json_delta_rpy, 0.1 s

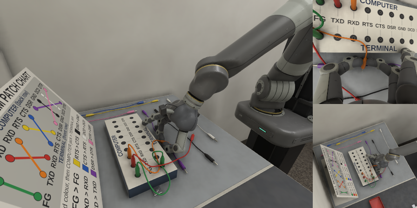R 618 83 838, 45 -12 -89, 12 -98 19, 7, tips 0 -17 158, 30 106 171, 0 13 159, -30 96 176. Base. Camera 766 480 1213, -26 -85 -46, -96 29 1

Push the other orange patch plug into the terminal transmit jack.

{"arm": {"position": {"x": -0.2, "y": 0.1, "z": 4.9}, "rotation": {"roll": 0.1, "pitch": -0.1, "yaw": -0.7}, "grip": 0.00}}
